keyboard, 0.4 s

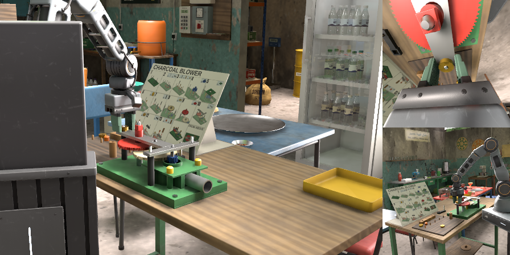R -202 346 1400, 0 100 1, -74 1 -67, 36. Base. Camera 474, 0 24 97, 100 -1 0

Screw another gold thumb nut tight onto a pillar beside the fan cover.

> a2 r18 w2 z11
